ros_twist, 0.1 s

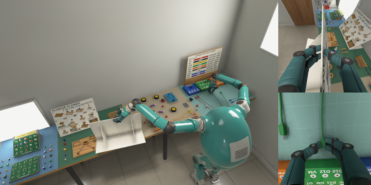R 574 -336 842, -1 0 -100, 0 100 0, 5, tips 0 -15 145, 12 7 146, -12 8 146. L 288 850 1216, 15 77 -62, 98 -18 2, 0, tips 0 5 145, 12 -11 145, -12 -6 145. Base. Camera -690 894 2305, 73 -20 -66, -33 -94 -8

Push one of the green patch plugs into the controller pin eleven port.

right_twist: {linear: {x: 0.000, y: 0.000, z: 0.000}, angular: {x: 0.00, y: 0.00, z: 0.00}}
right_gripper: {position: 0.000}
right_thumb: {thumb_x: 0.000, thumb_y: 0.000, thumb_z: 0.000}
right_index: {index_x: 0.000, index_y: 0.000, index_z: 0.000}
right_middle: {middle_x: 0.000, middle_y: 0.000, middle_z: 0.000}
left_twist: {linear: {x: 0.000, y: 0.000, z: 0.000}, angular: {x: 0.00, y: 0.00, z: 0.00}}
left_gripper: {position: 0.000}
left_thumb: {thumb_x: 0.000, thumb_y: 0.000, thumb_z: 0.000}
left_index: {index_x: 0.000, index_y: 0.000, index_z: 0.000}
left_middle: {middle_x: 0.000, middle_y: 0.000, middle_z: 0.000}
cmd_vel: {linear: {x: 0.000, y: 0.000}, angular: {z: 0.00}}
